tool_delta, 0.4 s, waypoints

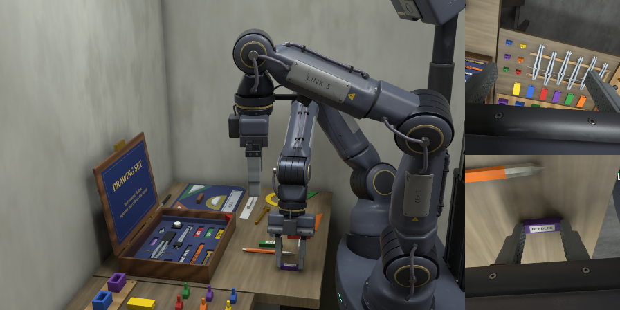R 122 676 1138, -6 97 -25, 98 0 -22, 43. L 33 351 890, 0 100 0, -8 0 -100, 110. Base. Camera 695, -1 33 94, 100 3 0

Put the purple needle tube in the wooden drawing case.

R490485454502500508493 L500500500500500500500 B500500500
